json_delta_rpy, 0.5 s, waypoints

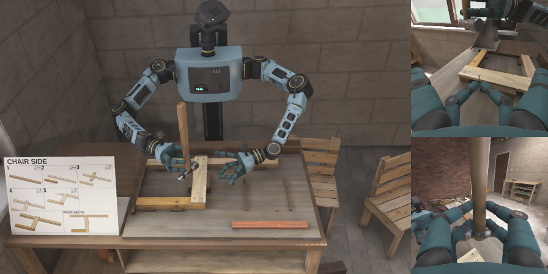R 674 -73 240, 60 80 0, 80 -60 1, 16, tips 18 -16 130, 19 16 131, -19 17 131, -19 -17 130. L 602 52 125, 31 -93 -19, -95 -31 0, 112, tips 19 92 115, 19 -93 115, -19 -9 131, -19 8 131. Base. Camera 1608 75 1083, -79 -6 -61, -3 100 -6

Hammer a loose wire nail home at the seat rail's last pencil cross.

{"right": {"position": {"x": 1.0, "y": 8.1, "z": -10.1}, "rotation": {"roll": 0.1, "pitch": 0.0, "yaw": 0.1}, "grip": 0.01, "thumb": {"thumb_x": 0.0, "thumb_y": 24.2, "thumb_z": -11.2}, "index": {"index_x": -1.0, "index_y": -36.9, "index_z": -23.9}, "middle": {"middle_x": -1.0, "middle_y": -37.9, "middle_z": -25.0}, "ring": {"ring_x": -1.0, "ring_y": 37.0, "ring_z": -23.0}}, "left": {"position": {"x": 64.8, "y": -50.3, "z": -22.5}, "rotation": {"roll": -2.9, "pitch": -1.0, "yaw": 4.9}, "thumb": {"thumb_x": 0.0, "thumb_y": 0.1, "thumb_z": -0.1}, "index": {"index_x": 0.0, "index_y": 0.3, "index_z": 0.2}, "middle": {"middle_x": 0.0, "middle_y": 0.4, "middle_z": -0.1}, "ring": {"ring_x": 0.0, "ring_y": -0.4, "ring_z": -0.1}}}
